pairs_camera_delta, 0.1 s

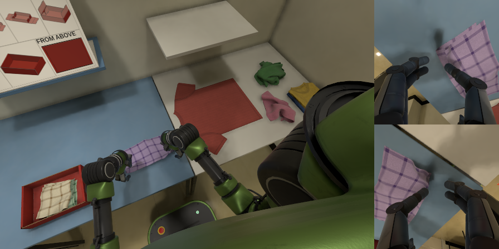R -65 126 834, 1 51 86, 87 43 -26, 31, tips 0 -25 145, 12 23 147, -12 23 146. L -263 204 791, 0 50 86, 18 -85 49, 30, tips 0 24 145, 12 -23 146, -12 -23 147. Base. Camera 842, 0 -50 -86

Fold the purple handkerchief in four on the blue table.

R: position x=+0 y=-4 z=-7 rotation rx=-0.1 ry=-0.5 rz=-0.9 grip=+1 thumb thumb_x=+0 thumb_y=+0 thumb_z=+0 index index_x=+0 index_y=+0 index_z=+0 middle middle_x=+0 middle_y=+0 middle_z=+0 | L: position x=+0 y=-4 z=-7 rotation rx=-0.1 ry=+0.8 rz=+1.3 grip=+1 thumb thumb_x=+0 thumb_y=+1 thumb_z=+1 index index_x=+0 index_y=+0 index_z=+0 middle middle_x=+0 middle_y=+0 middle_z=+0 | base forward=+0 left=+0 turn_left=+0.0
